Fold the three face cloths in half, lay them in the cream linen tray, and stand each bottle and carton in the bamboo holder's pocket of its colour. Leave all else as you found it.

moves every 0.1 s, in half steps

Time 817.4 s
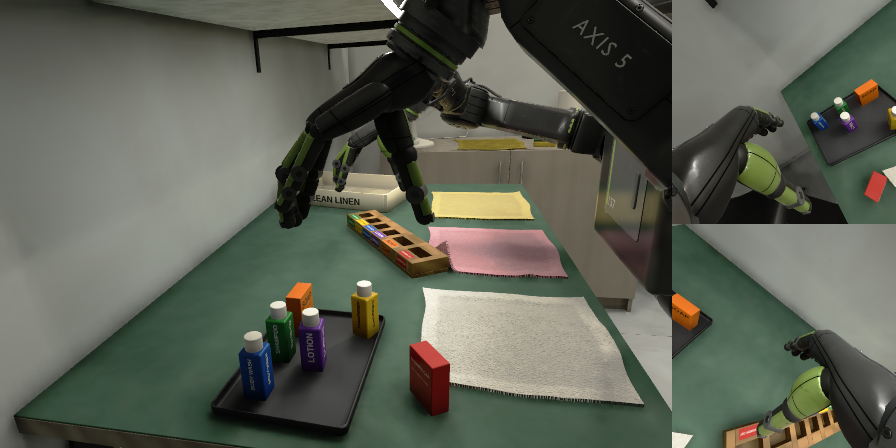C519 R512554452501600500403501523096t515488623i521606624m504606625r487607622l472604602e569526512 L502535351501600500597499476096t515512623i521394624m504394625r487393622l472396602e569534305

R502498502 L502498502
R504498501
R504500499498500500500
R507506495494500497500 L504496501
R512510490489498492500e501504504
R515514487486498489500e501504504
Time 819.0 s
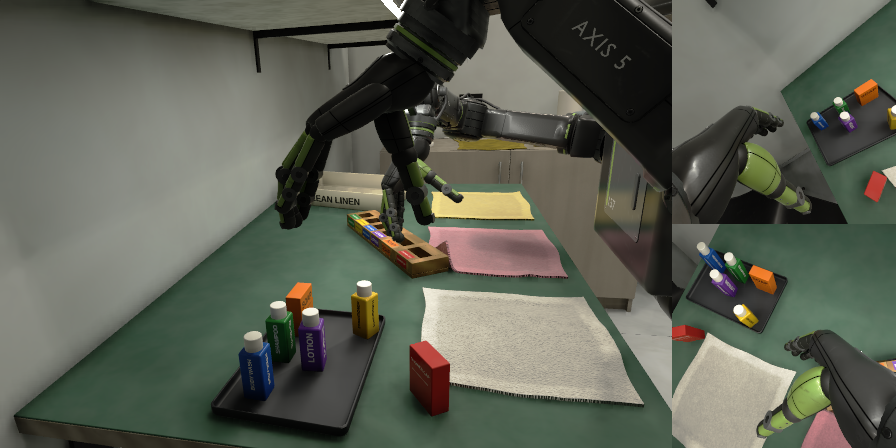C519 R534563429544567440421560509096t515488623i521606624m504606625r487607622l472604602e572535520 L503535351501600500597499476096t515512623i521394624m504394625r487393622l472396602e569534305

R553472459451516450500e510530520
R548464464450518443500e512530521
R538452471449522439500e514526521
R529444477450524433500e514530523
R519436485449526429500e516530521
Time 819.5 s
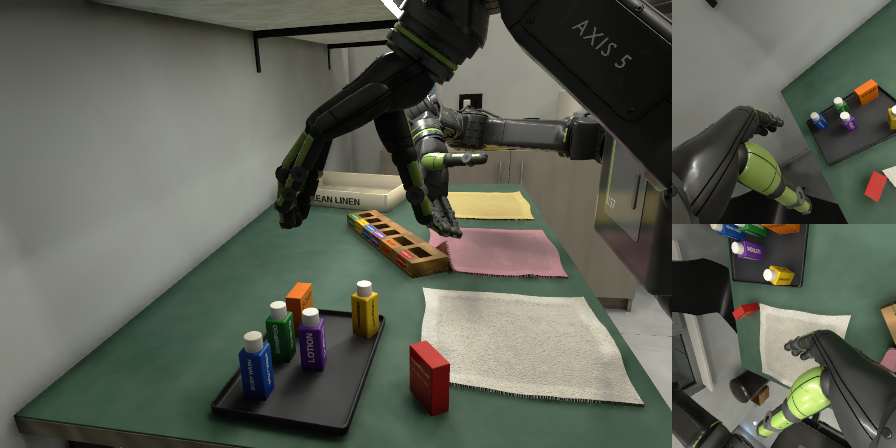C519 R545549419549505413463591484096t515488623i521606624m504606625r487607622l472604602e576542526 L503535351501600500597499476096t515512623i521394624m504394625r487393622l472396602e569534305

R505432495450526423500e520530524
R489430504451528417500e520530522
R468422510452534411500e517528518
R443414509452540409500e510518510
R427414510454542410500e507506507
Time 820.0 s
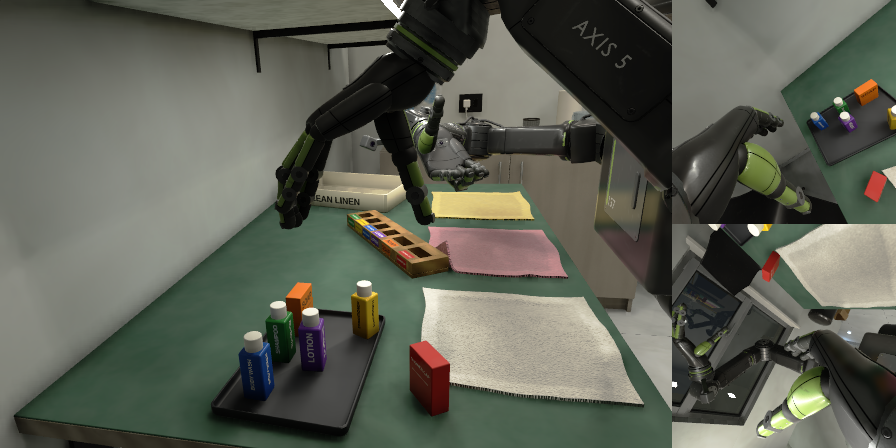C519 R537527419497443418522580444096t515488623i521606624m504606625r487607622l472604602e580549531 L503535351501600500597499476096t515512623i521394624m504394625r487393622l472396602e569534305

R422424515456540412500e500500500
R420440523456538410500
R423460532457536408500
R427478539455532408500
R435498542455530408500
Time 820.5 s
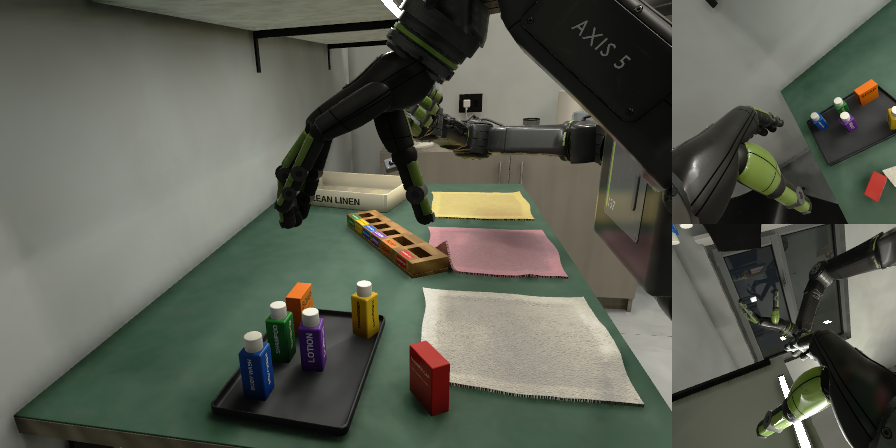C519 R512514427424452455541519411096t515488623i521606624m504606625r487607622l472604602e580548531 L503535351501600500597499476096t515512623i521394624m504394625r487393622l472396602e568534305

R445516542455528408500
R455530542454528410500
R466544540457528414500e500500500
R478556539459528417500e502496502
R491562537461530419500
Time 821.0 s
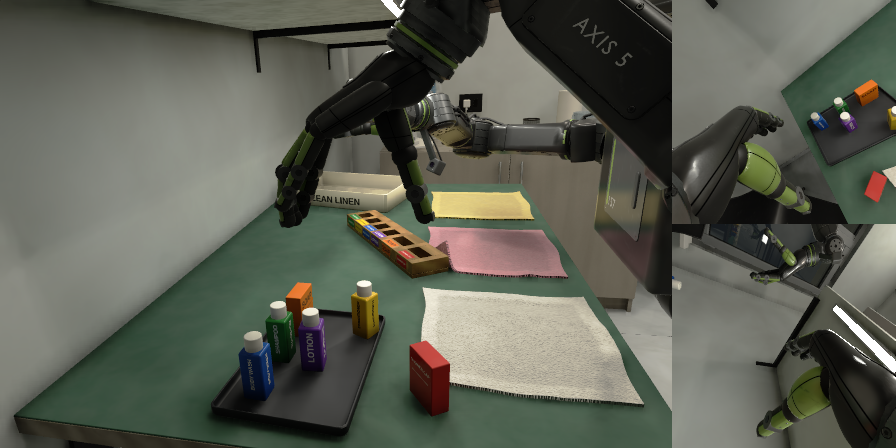C519 R499527439402518486505458409096t515488623i521606624m504606625r487607622l472604602e581547531 L503535351501600500597499476096t515512623i521394624m504394625r487393622l472396602e569534305

R503566535462530421500
R514566531466530424500e498496498
R525566529471530429500e498490498
R533562529476532436500e498492498
R540558526479530441500e498496498
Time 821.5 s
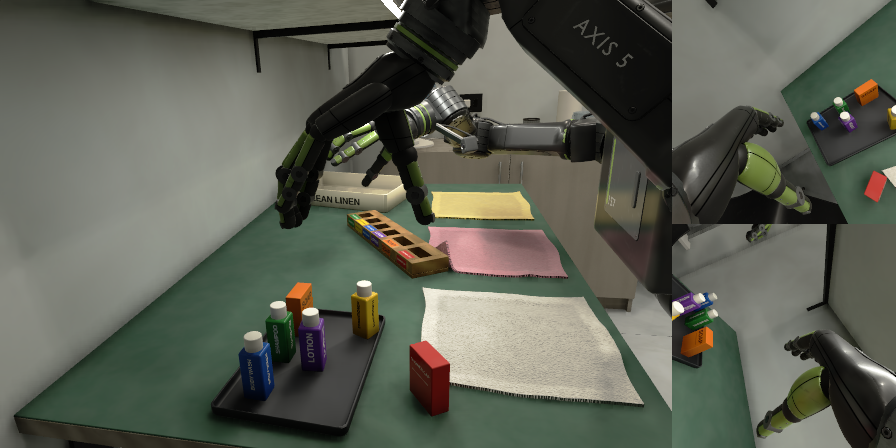C519 R505548447433574497447449431096t515488623i521606624m504606625r487607622l472604602e581547532 L503535351501600500597499476096t515512623i521394624m504394625r487393622l472396602e569534305

R544552523482530444500
R546548523486530448500
R547540521490528455500
R545536521493526460500
R543530521495524464500
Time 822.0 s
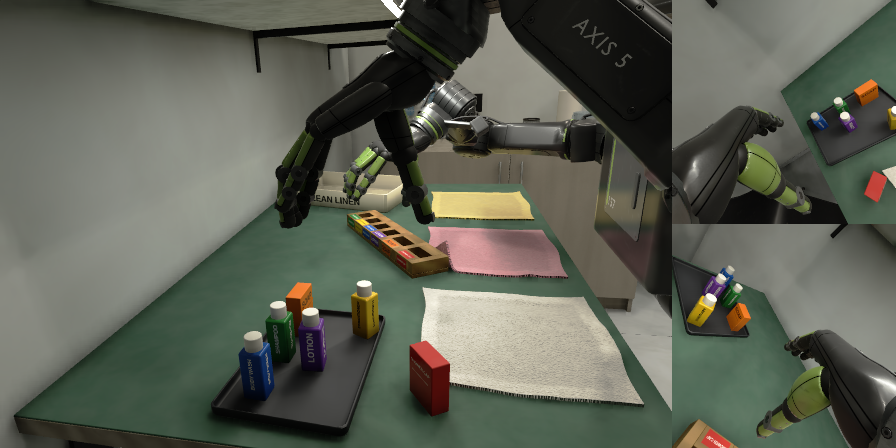C519 R518561453472596499414474456096t515488623i521606624m504606625r487607622l472604602e581546532 L503535351501600500597499476096t515512623i521394624m504394625r487393622l472396602e569534305

R541524518496520469500
R537518517499518473500
R534514515500516478500
R528512512499514482500
R522508510501510486500
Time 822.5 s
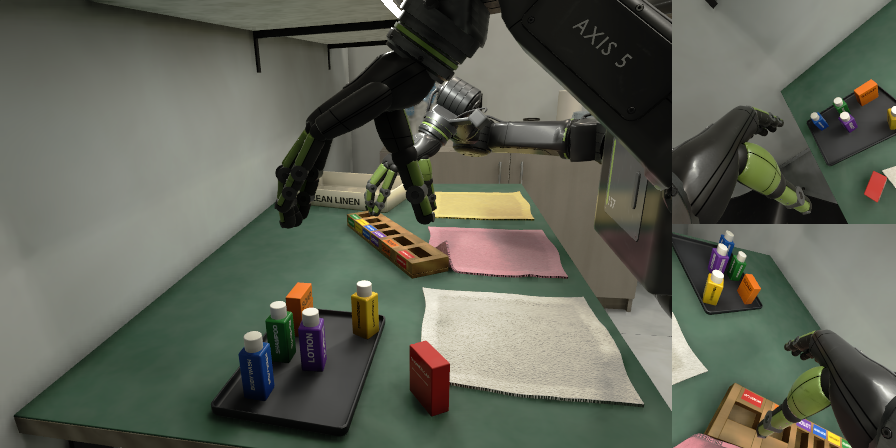C519 R528567457495600500404495472096t515488623i521606624m504606625r487607622l472604602e581546532 L503535351501600500597499476096t515512623i521394624m504394625r487393622l472396602e569534305

R515504507500506490500
R509502504
R504500503500502498500
hold
hold
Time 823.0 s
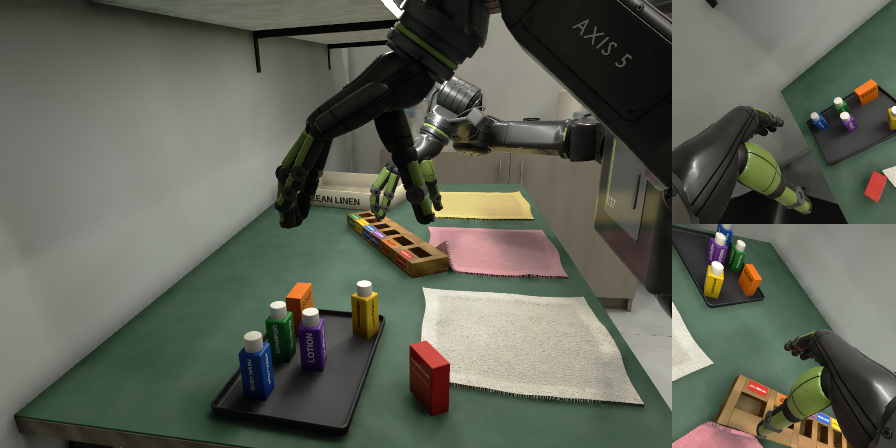C519 R530568458501600500403501475096t515488623i521606624m504606625r487607622l472604602e581545532 L503535351501600500597499476096t515512623i521394624m504394625r487393622l472396602e569534305

hold
hold
hold
R506496503
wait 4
R502500500e500504500 L502500502e505496497
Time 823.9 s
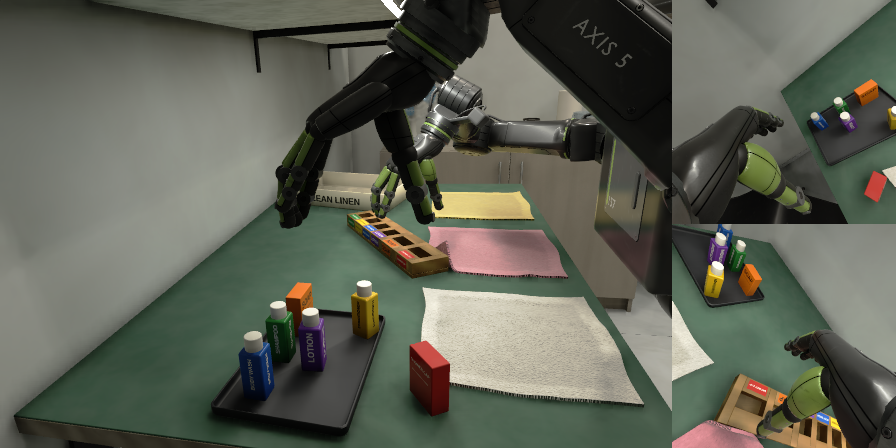C519 R531568458500600500403500475096t515488623i521606624m504606625r487607622l472604602e581545532 L503535351501600500597499476096t515512623i521394624m504394625r487393622l472396602e569534305

Re502498500 Le509488494
Re504490503 Le512482490
Re506486503 Le514480489
R502500502e507486503 Le518478489
Re506486503 L502498500e516476489
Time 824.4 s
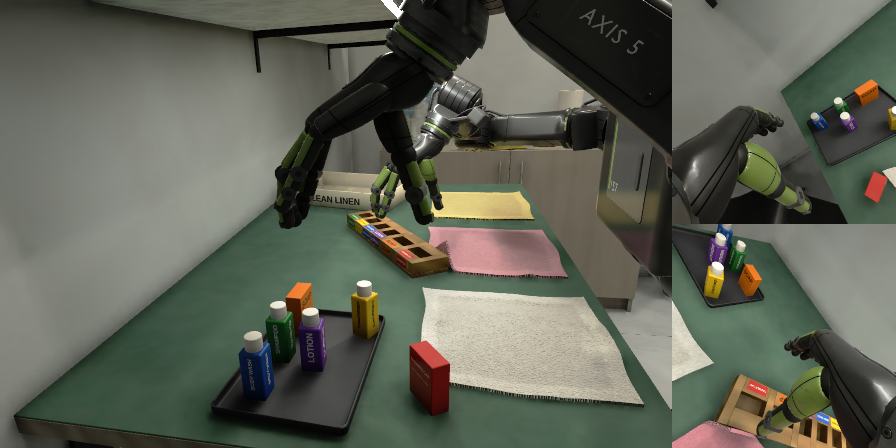C519 R531568458500600500403500475096t515488623i521606624m504606625r487607622l472604602e582543533 L502535351501600500597499476096t515512623i521394624m504394625r487393622l472396602e572529303

Re506486503 Le514476490
R502496500 L504496503e514478492
Re504490503 Le509486496
hold
hold
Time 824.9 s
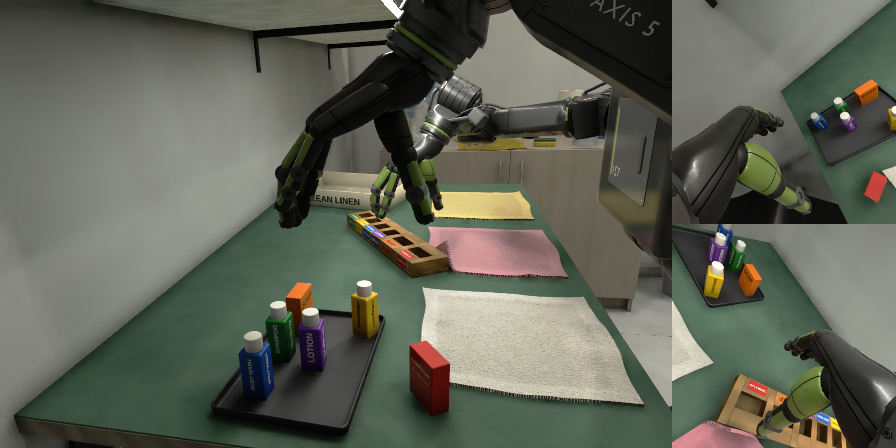C519 R531568458500600500403500475096t515488623i521606624m504606625r487607622l472604602e583540533 L503535351501600500597499476096t515512623i521394624m504394625r487393622l472396602e574525301

L502496500
hold
hold
hold
Lm500503500
Li498500500m500520498r500513502l500503502
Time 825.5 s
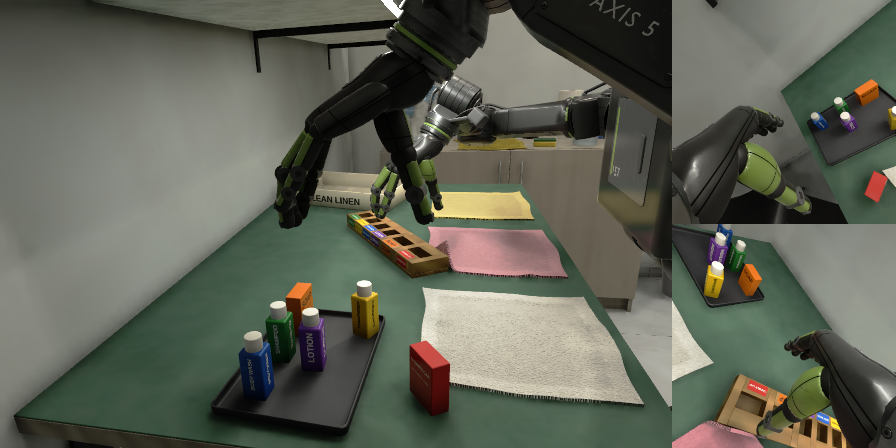C519 R531568458500600500403500475096t515488623i521606624m504606625r487607622l472604602e583540533 L503535351501600500597499476096t515512623i521394624m504396625r487393622l472396602e574525301

Li496500500m500547483r500546492l502524507
Li495500500m502555459r502561468l506556494
Lm502539454r503549450l507561465
Li498500500m502515468r502521455l504538454
Lr501504476l501509465
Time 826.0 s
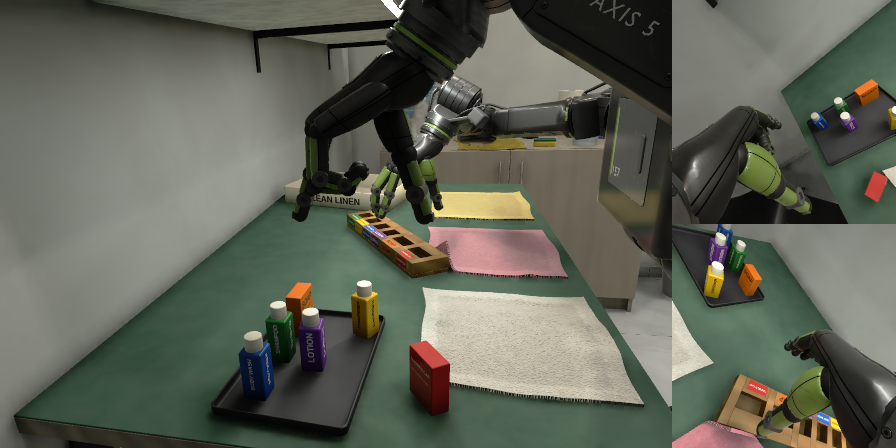C519 R531568458500600500403500475096t515488623i521606624m504606625r487607622l472604602e583540533 L503535351501600500597499476071t515512623i516395624m506456577r490460571l478463569e574525301

Lm500500496l500499488
Lr500499497l500499496
Rm500497500 Lm500500499r500500498l501500498
Ri498500500m500480498r500487501l500497502
Ri496500500m500453483r500460494l502476507
Ri495500500m502444459r502439468l506444494 Ll500499499
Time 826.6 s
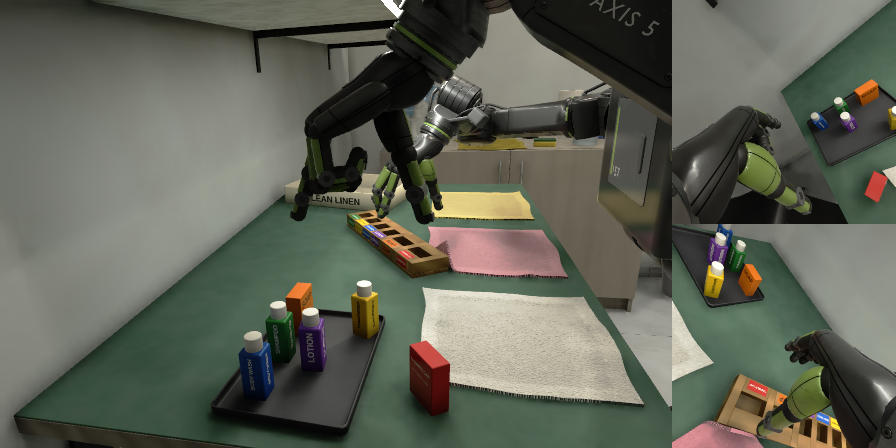C519 R531568458500600500403500475091t515488623i519606624m504582622r487589622l472597606e583540533 L502535351501600500597499476072t515512623i515394624m506456574r490460566l479462560e574525301

Rm503461454r503450451l507439465
Ri498500500m502485468r502476453l504463454
Rr501496474l501491465
Rm500500496r500500491l500500488
Rt500502501i500498501r500500498l501501495 Lt500498501i500502501
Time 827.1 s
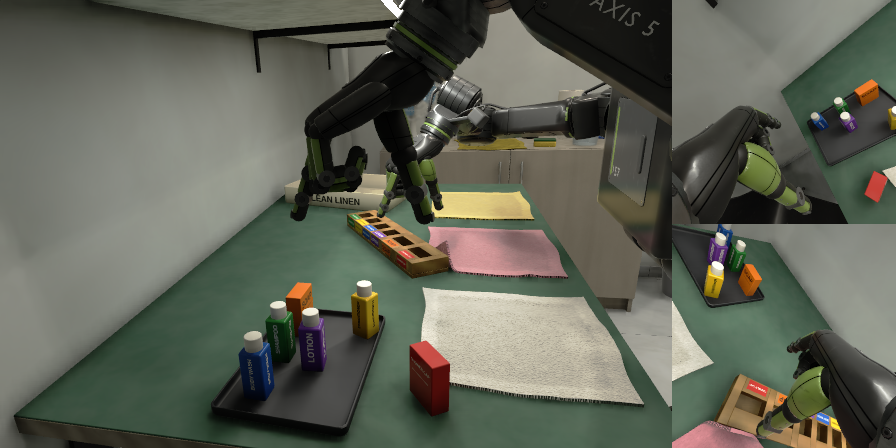C519 R531568458500600500403500475072t515488623i515605624m506544575r490540567l478538562e583540533 L503535351501600500597499476072t515512623i515394624m506456574r490460566l478461560e574525301

Rt500512501i500489501m500500499 L507500507500506500500t500488501i500511501
L511504514500516502500i500512501
Rt500513501i500486501 L516508521500526502500t500487501i500513500
Ri500487500 L521512529500534500500i500512500
Rt500506499i500487500 L523514531500538500500t500494498i500514500
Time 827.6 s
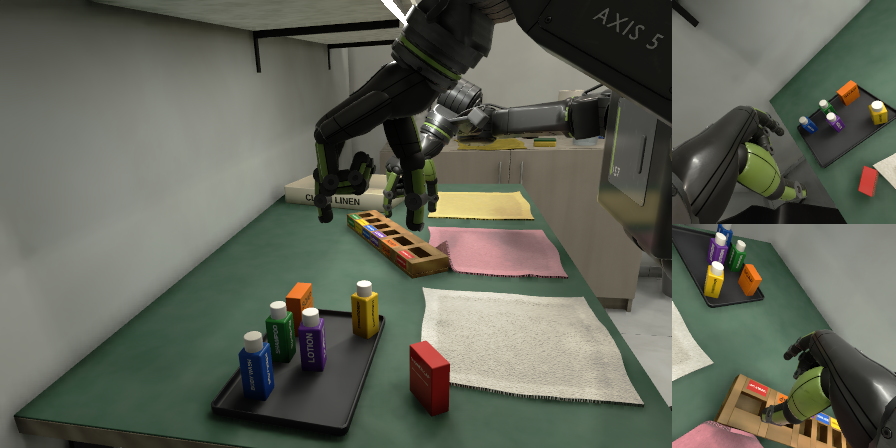C519 R531568458500600500403500475048t515503625i516588626m506544574r490540566l479539560e583540533 L505537355501600499591499459048t515497625i515412625m506456574r490460566l478461560e576526300

Rt500509500i500489500 L523514531500538500500t500491499i500512500
Rt500510500i500495500 L522514533500538500500t500489500i500505500
Rt500509500i500496500 L522514533500540500500t500497500i500503500
Rt500503499i500493499r500500499l500500499 L522514533500540500500t501486499i501516498m500500498r500499498l501500499
Rt500498500i500499500 L523514531500538500500t500497500i500501500m500501500r500499500l501500500
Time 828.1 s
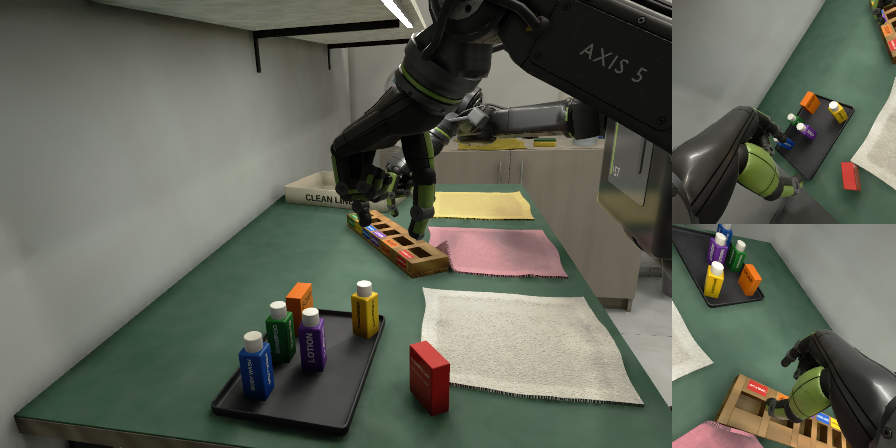C519 R531568458500600500403500475030t515515625i516576625m506544574r490540566l479539560e583540533 L511542363501600499571499429030t515486624i516426625m506456574r490460565l479461559e576527300

Rt500503500i500496500 L523514531500538500500t499497500i499497500m500500501r500500501
Rt501521497i502483497m500500498r500501498l500500498 L524514533500538500500m500500501
Rt500501500i500501500m500499500r500500501l500500501 L524512533500538500500t500501500
Rt500498500i499507501m500500501r500500501l500500501 L523514531500538500500
Rm500500501 L523514531500540500500
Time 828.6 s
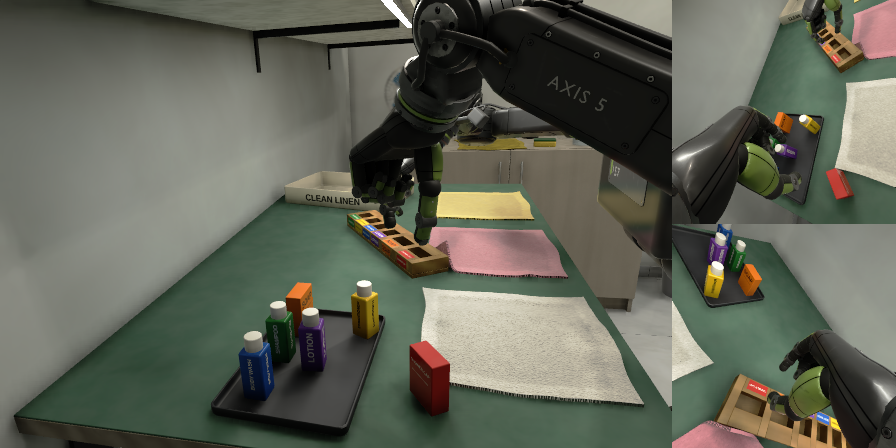C519 R531568458500600500403500475023t515519624i516572625m506543574r490540566l478539560e583540533 L517546371500600499541499409028t515483624i515423625m506456574r490460566l479461560e573528302

L523514531500540500500e488500510
L522514533500538500500
L522514533500538500500
L523516531500538500500
L523514531502538500500
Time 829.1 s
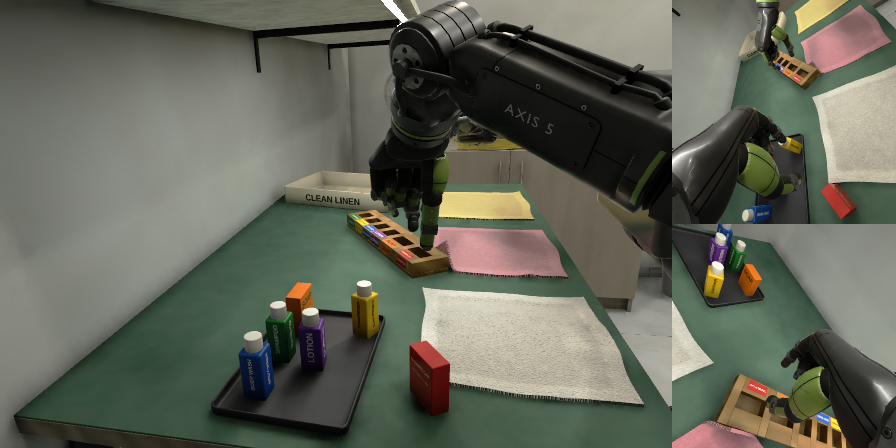C519 R531568458500600500403500475027t515517624i515576626m506543574r490540566l478539560e583539533 L522551379500600499505499400029t515483624i515423625m506456574r490460566l479461560e568529305

R502498502500500502500 L525514531500538500500
L524514533500538500500
L522514533500538500500
L523514531500538500500
L523514531500538500500
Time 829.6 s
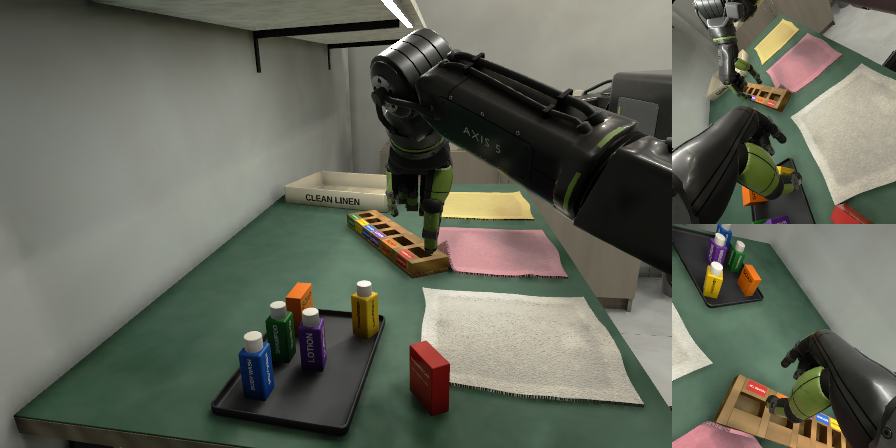C519 R530568458500600500403500475027t515517624i515576626m506543574r490540566l478539560e583540533 L528555388500600500470500405029t515483624i515423625m506456574r490460566l479461560e561532311

L523514531500540500500
L522514533500540500500e470502529
L524514533500538500500e469504533
L523514531500538500500e468510537
L522516533500538500500e468508539
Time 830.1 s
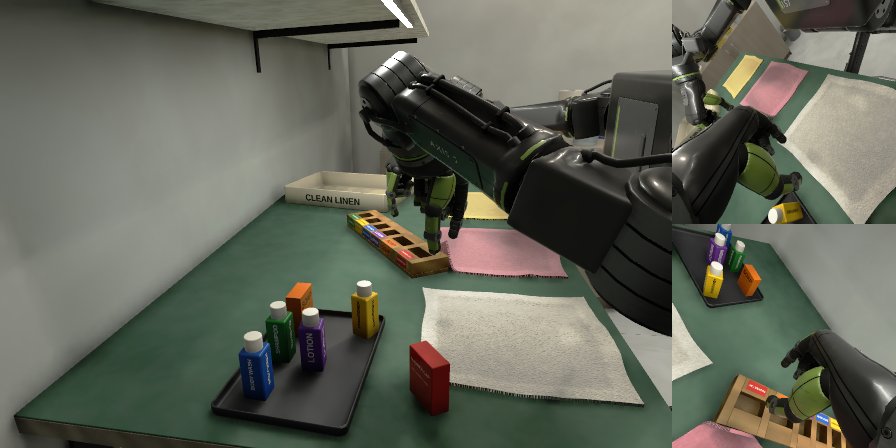C519 R530568458500600500403500475027t515517624i515576626m506543574r490540566l478539560e583539533 L534560396500600500437500422029t515483624i515423625m506456574r490460566l479461560e552534319

L522514533500538500500
L525514531500538500500
L525514531500538500500
L523516531500540502500
L523516531500538502500
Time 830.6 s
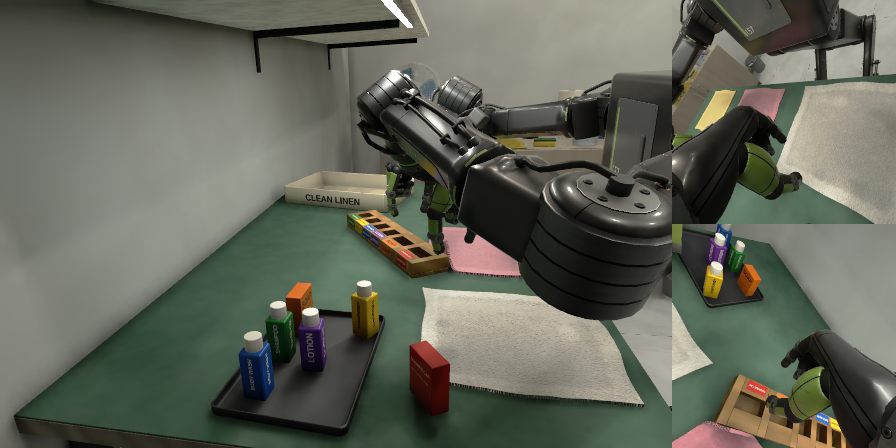C519 R530568458500600500403500475027t515517624i515576626m506543574r490540566l478539560e583540533 L539564404500600500414500450029t515483624i515423625m506456574r490460566l479461560e545536330

L523514531500538500500
L519512526500534500500
L516508521500526500500
L510504512500514500500
hold
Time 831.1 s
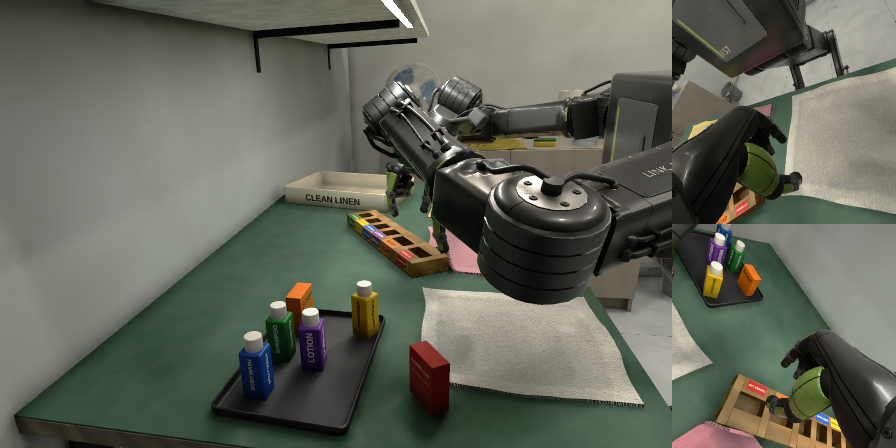C519 R530568459500600500403500475027t515517624i515576626m506543574r490540566l478539560e583540533 L543567410500600501403500474029t515483624i515423625m506456574r490460566l479461560e540539340

hold
L502498500500500500500
hold
B500500498
B498499490
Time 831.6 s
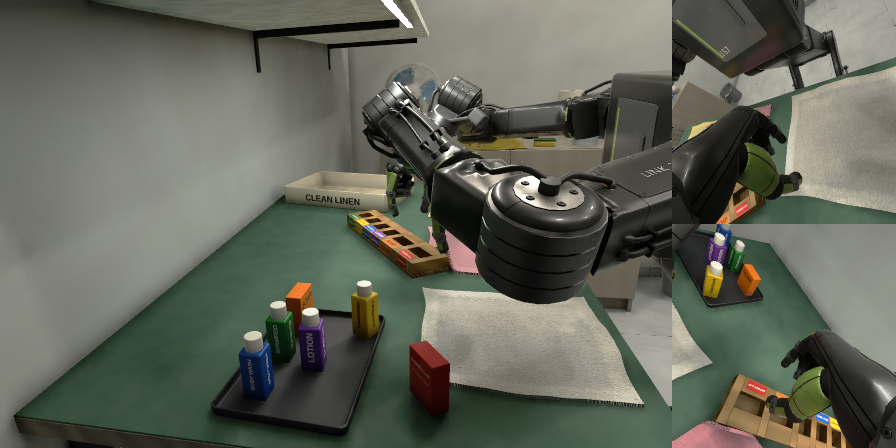C519 R531568459500600500403500475027t515517624i515576626m506543574r490540566l478539560e583540533 L543567411500600501403500475029t515483624i515423625m506456574r490460566l479461560e540539340

B494497476
B490495461
B487494448
B484493439
L504498501 B482492432
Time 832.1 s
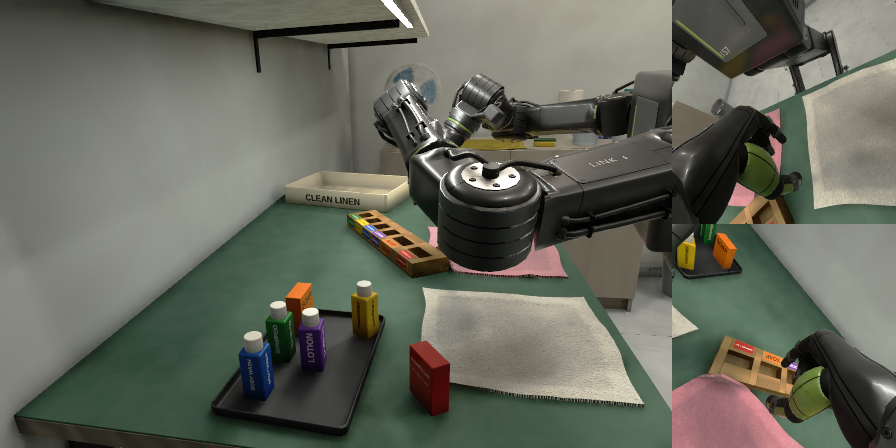C519 R546568478500600500400500493027t515517624i515576626m506543574r490540566l478539560e607540541 L550567428500600501400500492029t515483624i515423625m506456574r490460566l479461560e534539357

R502498498 B482491428
B482491428
B482492432
B484493438
B487494447
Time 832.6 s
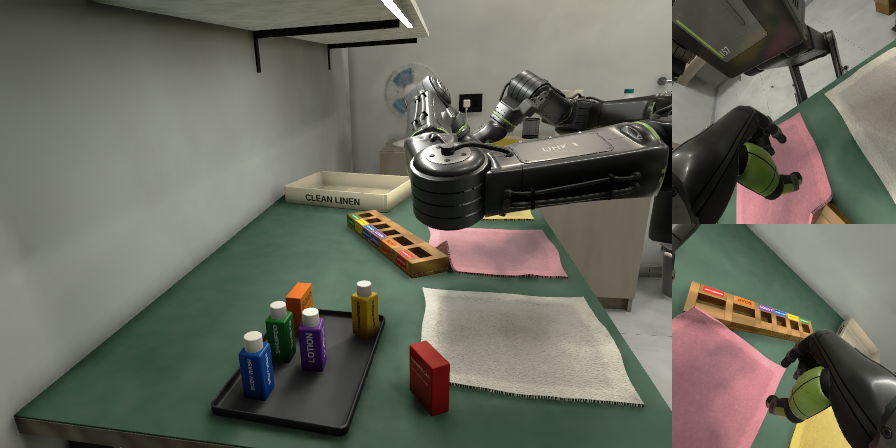C519 R574567500499600500402499518027t515517624i515576626m506543574r490540566l478539560e649540546 L565567451500600500402500518029t515483624i515423625m506456574r490460566l479461560e532539386

B490495459
B493497473
B497499488
hold
hold
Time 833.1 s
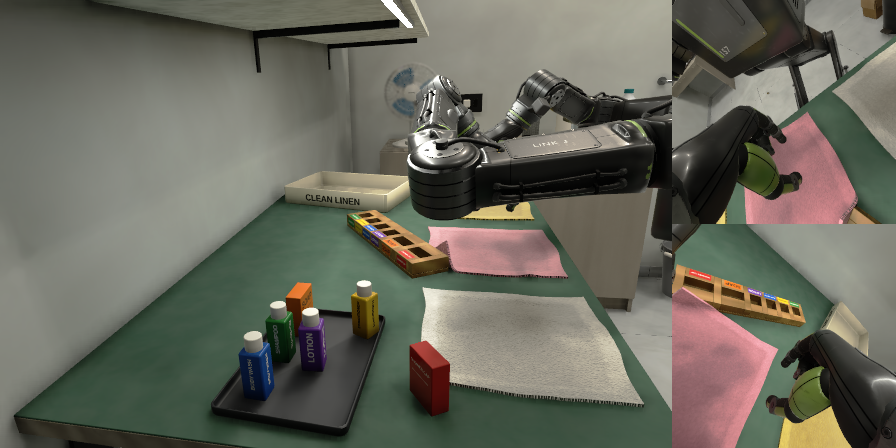C519 R581568504500600500403500525027t515517624i515576626m506543574r490540566l478539560e664540545 L569567456500600500403500524029t515483624i515423625m506456574r490460566l479461560e532539396

R501518494 L502520492 B500500500
R504540489 L504542489
R503562486500498500500 L503564486
R500574490 L500574488
R499578494 L500578492500498500500
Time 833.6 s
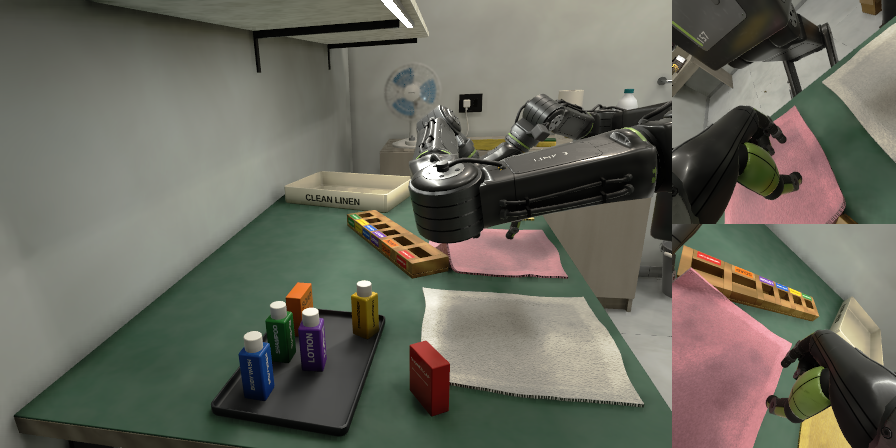C519 R581582502500600500403500524027t515517624i515576626m506543574r490540566l478539560e664547543 L570582454501600500403500524029t515483624i515423625m506456574r490460566l479461560e533545392

R503572496 L501574496
R504560499 L502562498e505520495
R502546500 L502546498
R502534500 L500532498
R502524500 L500524498
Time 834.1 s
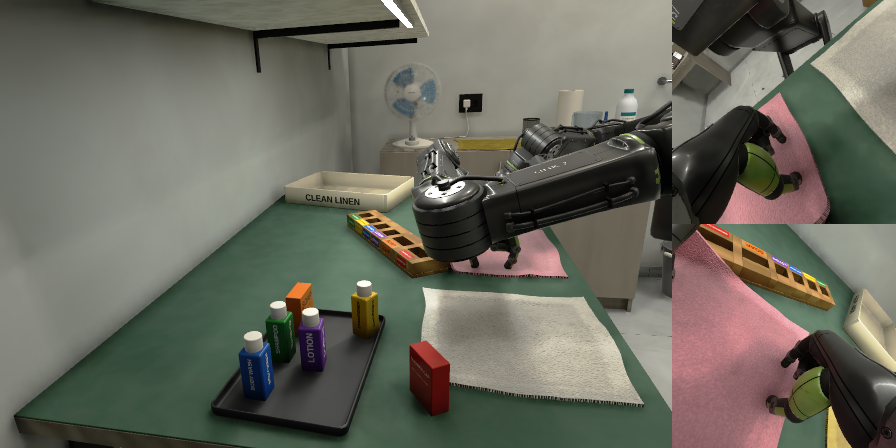C519 R581595502499600500403499524028t515517624i515576626m506543574r490540566l478539560e667555542 L570595453501600501403501524029t515483624i515423625m506456574r490460566l479461560e534551390

L500514498500500502500
R502512500 L500514500
R500512500i500500499 Lt500499500i501499501
hold
Rt500505500i500495500 Lt500495500i500504501
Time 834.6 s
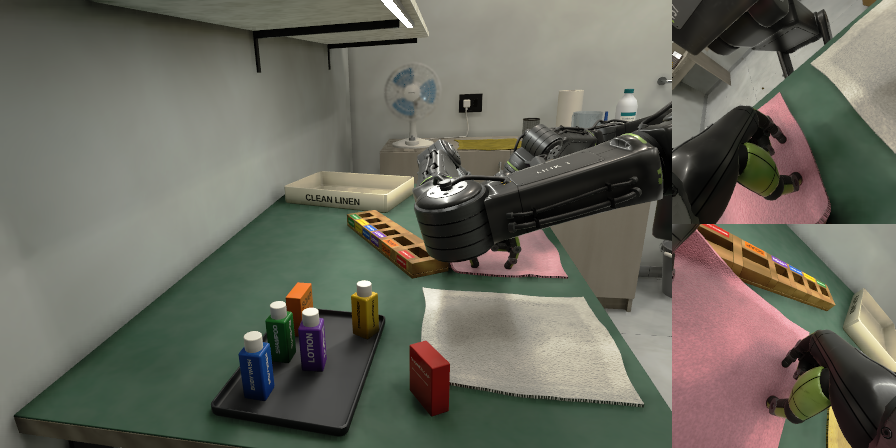C519 R581596502499600500403499524028t515517624i515576625m506543574r490540566l478539560e667556542 L570595453500600501403500524029t515484624i515424625m506456574r490460566l479461560e535551390

R502508500i500496500 L500510500
R502504500 L500506500
Ri500494500 L500506500t500495500i500505500
Rt501500500 Lt500495500i500506500
R502504500 Lt500495500
Ri501493500 Lt500490499i501510498r500500499
Lt502472493i504528492m500500497r500500497l500500498
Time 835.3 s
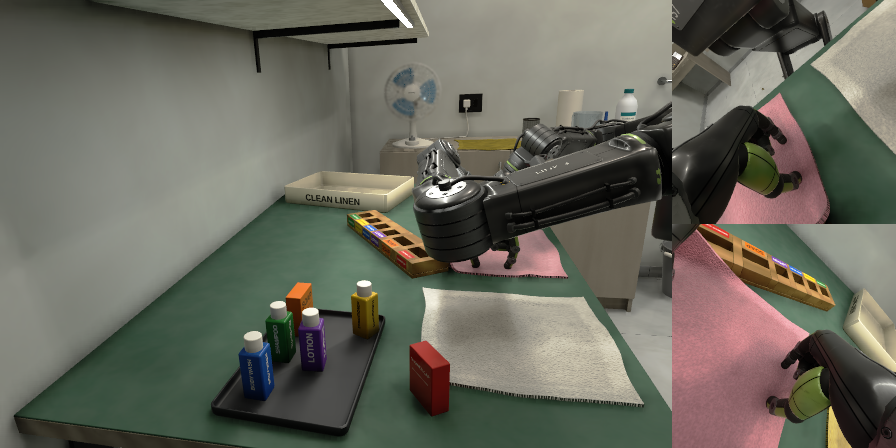C519 R581595502499600500403499524027t515516624i514574626m506543574r490540566l478539560e667555542 L570595453501600500403501524026t515482625i515425626m506457574r490460566l479461560e535551390

Rt500501500i500492499 Lt504457484i507543482
Rt501511499i502488498l501500499 Lt505456480i507540480m500500497r500500497l500500497
Rt502529493i504471490m500500497r500500497l501500498 Lt505468484i505527485m500500497r500500497
Rt504545484i507459481l501500497 Lm500500497r500500497l501500498
Rt505544480i507463479m500500497r500500497 Lt505467483i506528484m500500497r500500497l501499498
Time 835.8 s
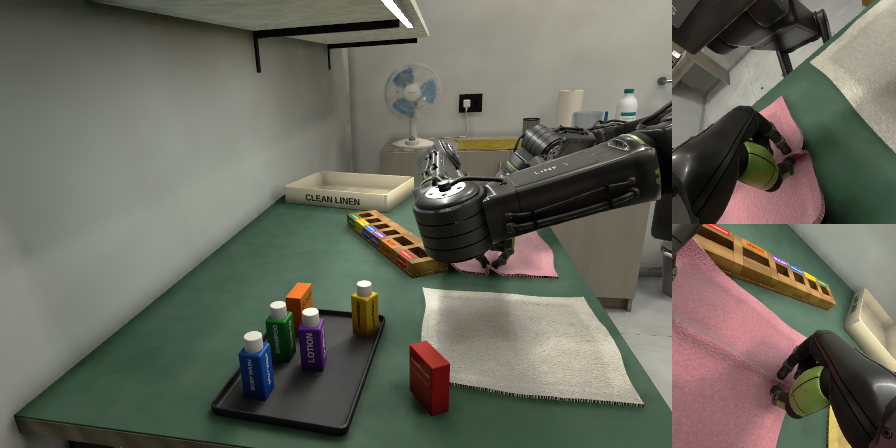C519 R582596502500600500403500524000t516534621i518551620m506543572r490540564l479539558e667556542 L570596453500600500403500524000t516463621i517447621m506457569r490460561l479461556e535551390

Rt504533484i505475485m500500497r500500497l501500497 Lt505465481i506530482m500500497r500500497l501499498
Ri505474485m500500497r500500497 Li507532480m500500497l500500498
Rt504534483i506473484m500500497r500500497l500500498 Lt506464480i507533480m500500497r500499497l500500498
Rt504535481i506470482m500500497r500500497l500500498 Lt506463479i507533479m500500497l500500498
Rt505537480i507469480m500500497l500500498 Li508534478m500499498
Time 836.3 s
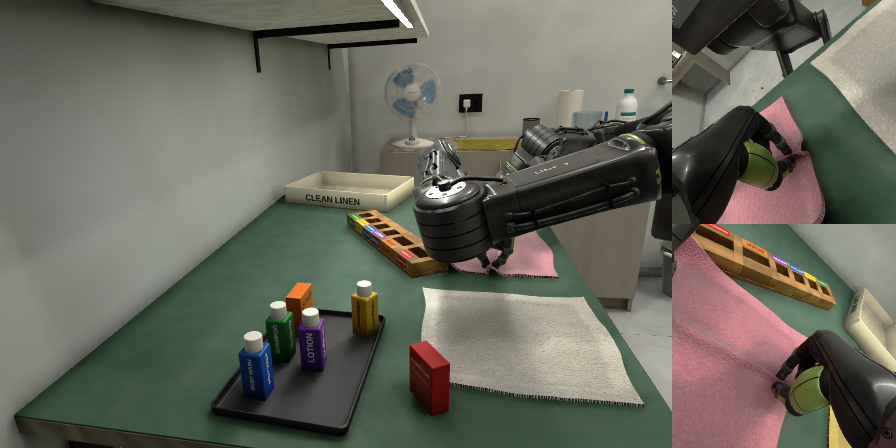C519 R581596502500600500403500524000t516535622i517551621m506544567r490540560l479539554e667556542 L570596453500600500403500524000t515463622i517447622m506456565r491459557l479460553e535551390

Rt505538479i507468479m500500497r500501498l500501498 Lt506462478m500499498r499499499l500499499
Rt505539478i507467478m500500497r500501498 Lm500499499l500499499
Rm500501498l500501499 Lr499499499
Rt505540478i507466478m500501498r500501499l500501499 Lr500498499l500499499
R502498500i507466477 L500500500
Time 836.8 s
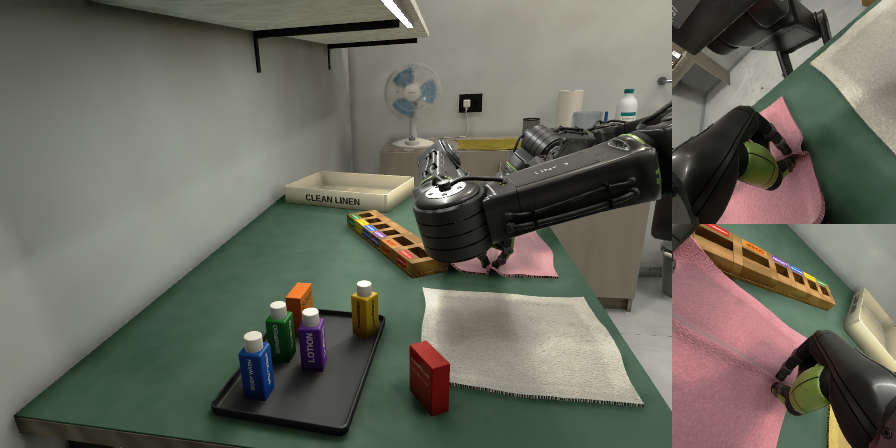C519 R581596502500600500403500524000t516535623i517550622m507544564r490541557l478541552e667556542 L570596453500600500403500524000t515462622i517446622m506455563r490458556l478459551e535551390

R502482500r499501499l500501499e493484503 L500484500i508535478
R502462498t506542477i508465476r499501499 L502464500t506462478
R502444498t506542476 L502444498t506461478i508535477
R504432499i508464475r500502499 L503430496t506460477i508535476
R504418501t506543475 L503418496i508536476
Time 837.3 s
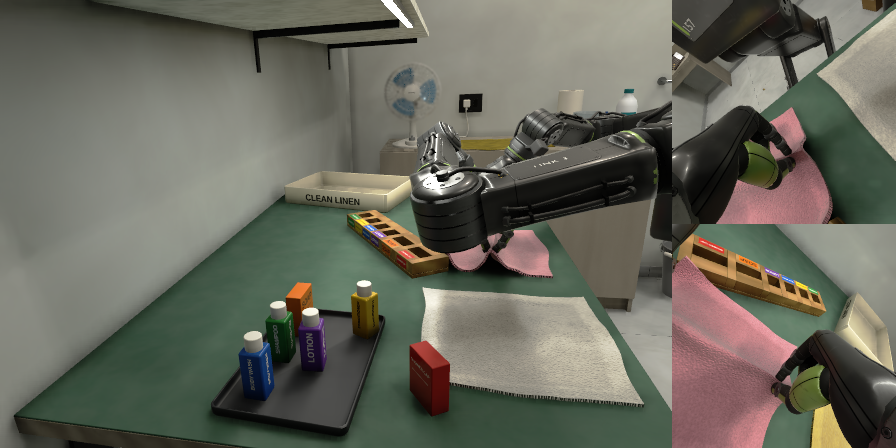C519 R581585502500600500403500524000t516535623i517550623m507545563r490542556l478542551e665550543 L569586453500600500403500524000t515463623i517447623m506455563r490457556l478458551e534547391

R502408500 L502408498
R502404500 L503404496e493454513
R502402502 L501402496t506460476e494452511
R501402506502498500500 L502404500500498500500e495450513
R497406514502494498500 L505408507502496498500
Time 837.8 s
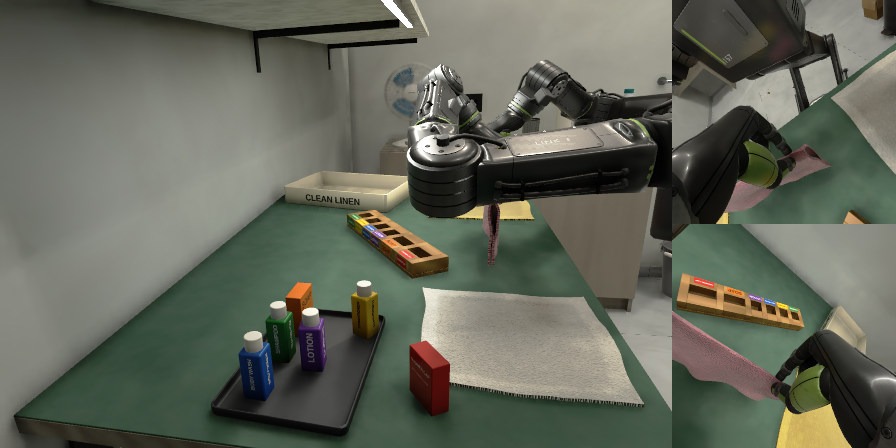C519 R581560503499600500403499523000t516535623i517550623m507545563r490543556l478542551e661536544 L569561453500600501403500523000t515462623i517446623m506455563r490457556l478458551e532535394

R488426532506488499500e496456501 L506426523506488499500
R476448552512480500500e504466503 L508448544512480500500
R469474567516476503500 L509474557514476503500
R466490573517474505500 L510490565515472505500
R464502572517472505500 L513500568517472505500
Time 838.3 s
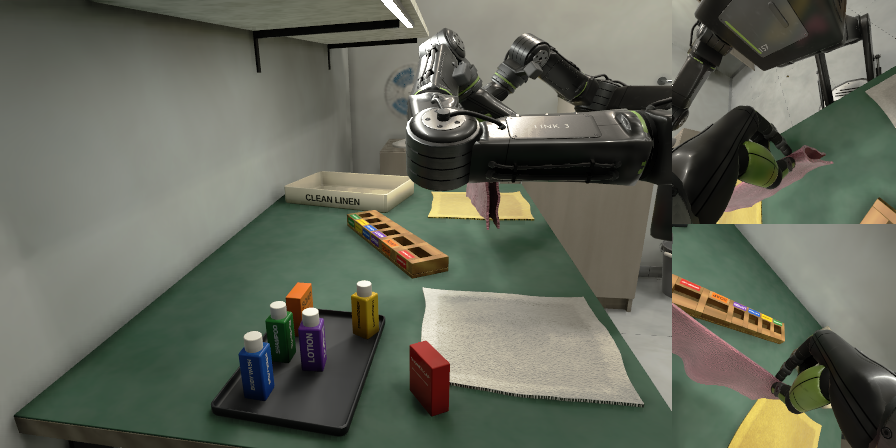C519 R574548517498599511400497505000t516535623i517550623m507545563r490543556l478542551e662530545 L571549466497599510400497505000t515462623i517446623m506455563r490457556l478458551e532529400

R464502572517472505500 L515500568517472505500
R464500570517472505500i509463474 L515500570517472505500
R462500568517472507500 L513500572517472507500
R463500564515472509500 L515500572517472507500
R465500565515474509500 L514502574517472507500e508488530
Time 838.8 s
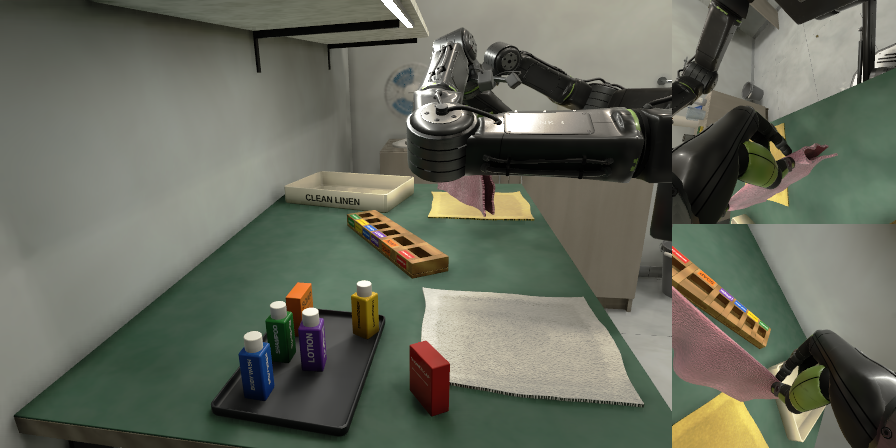C519 R564549536488597523403493478000t516535623i517551623m507545563r490543556l478542551e661532544 L574549485488597523403493479000t514462623i517446623m506455563r490457556l478458551e534528408

R465500565516474511500 L514502576517472509500
R465500563516472511500 L514500576516472511500
R468500561514472511500 L513500578514472511500
R471500557514474511500 L512502576514474511500
R474498548512478511500 L512500565512478511500
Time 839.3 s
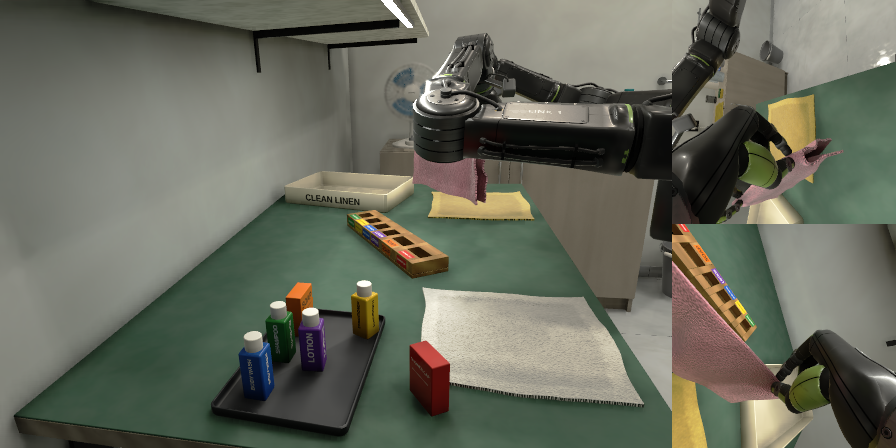C519 R554549553472592529412488454000t517535623i517551623m507545563r490543556l478542551e656534543 L577549507472592529412488454000t514462623i517447623m506455563r490457556l478458551e538524419

R481498537509484508500 L509500549508484510500
R488498518505492505500 L506500523505492505500
hold
hold
L501500496
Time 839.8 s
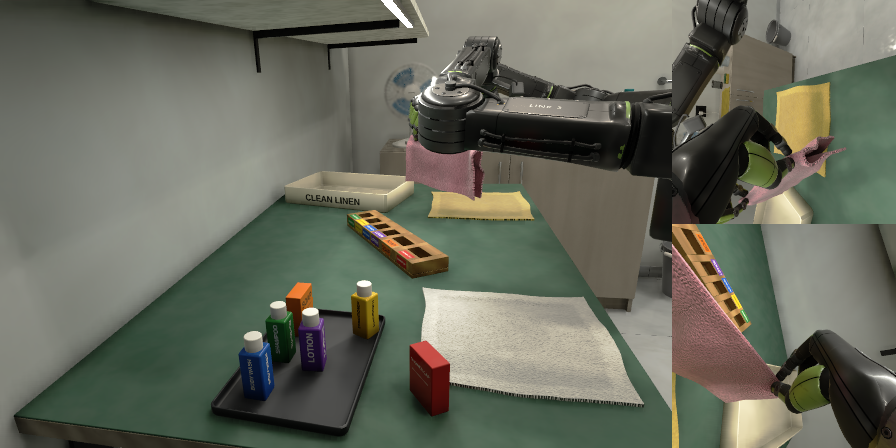C519 R551549558467589530416487447000t517536623i517551623m507545563r490543556l478542551e653534541 L577549514467589531416487447000t514462623i517447623m506455563r490457556l478458551e541522424

hold
hold
B501498501
L503500496 B504493505
B509486510
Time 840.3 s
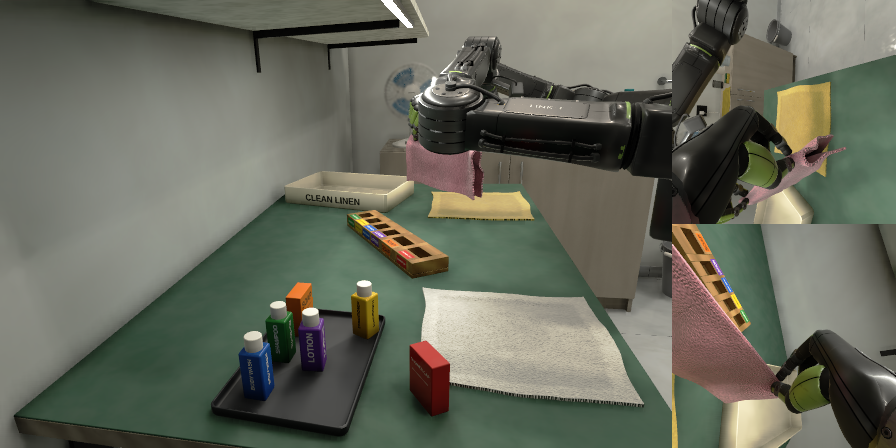C519 R550549558466589530417487446000t517536623i517551623m507545563r490543556l478542551e653534543 L577549514467589531417487446000t514462623i517447623m506455563r490457556l478458551e541522425

B514478515
B518471520
B522466525
B526461529
B530455532
